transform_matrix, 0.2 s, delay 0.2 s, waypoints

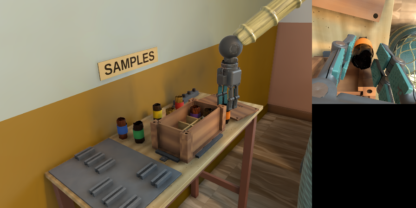R 556 -314 93, 0 0 -100, -97 25 0, 39. Camera 125 539 507, 65 -65 -40, -73 -68 -6
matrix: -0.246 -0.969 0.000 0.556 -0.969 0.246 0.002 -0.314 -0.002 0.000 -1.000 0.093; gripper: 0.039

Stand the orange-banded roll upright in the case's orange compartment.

matrix: -0.475 -0.880 -0.007 0.556 -0.880 0.475 0.015 -0.312 -0.010 0.013 -1.000 0.176; gripper: 0.038
